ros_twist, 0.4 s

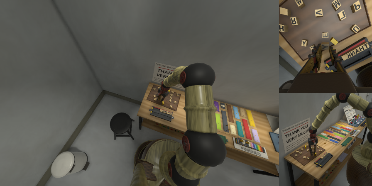R 572 123 81, 1 0 -100, -60 -80 -1, 25. Base. Camera 47 212 956, 52 14 -84, 26 -96 0

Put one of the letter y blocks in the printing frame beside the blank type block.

twist: {linear: {x: -0.168, y: 0.006, z: 0.000}, angular: {x: 0.00, y: 0.02, z: -1.73}}
gripper: {position: 0.016}
cmd_vel: {linear: {x: 0.000, y: 0.000}, angular: {z: 0.000}}
